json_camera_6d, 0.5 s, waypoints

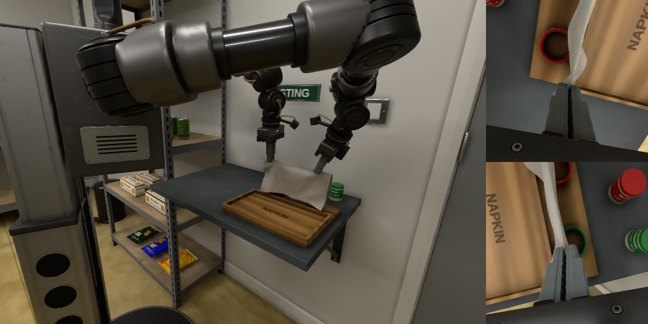R 243 23 731, -19 74 65, 63 -42 66, 2. L 103 -13 843, 2 94 33, -64 27 -72, 2. Base. Camera 377, 3 -96 -27
{"right": {"position": [0.243, 0.023, 0.731], "rotation": [-0.754, -0.535, 0.382, 0.628, -0.415, 0.658], "gripper": 0.002}, "left": {"position": [0.103, -0.013, 0.843], "rotation": [0.769, 0.191, -0.610, -0.639, 0.265, -0.722], "gripper": 0.002}, "base": [0.000, 0.000, 0.000]}

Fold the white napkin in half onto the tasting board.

{"right": {"position": [0.244, 0.023, 0.731], "rotation": [-0.753, -0.535, 0.384, 0.629, -0.412, 0.660], "gripper": 0.001}, "left": {"position": [0.103, -0.013, 0.843], "rotation": [0.769, 0.194, -0.609, -0.639, 0.274, -0.719], "gripper": 0.003}, "base": [0.000, 0.000, 0.000]}
